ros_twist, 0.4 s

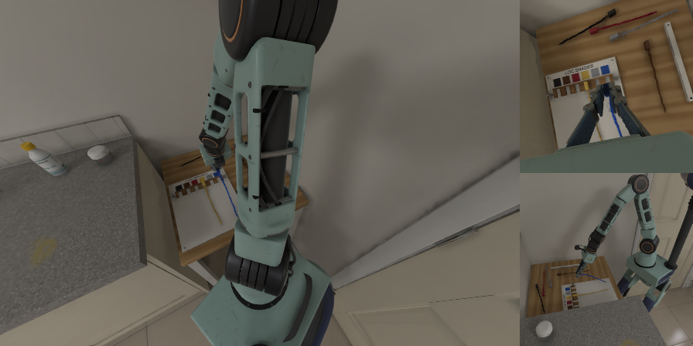R 434 -208 144, 40 -17 -90, -40 -92 0, 13. Base. Camera -31 74 692, 41 -51 -76, -78 -63 0

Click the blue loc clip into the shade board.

twist: {linear: {x: 0.007, y: -0.003, z: -0.032}, angular: {x: -0.02, y: -0.05, z: 0.00}}
gripper: {position: 0.000}
cmd_vel: {linear: {x: 0.000, y: 0.000}, angular: {z: 0.000}}
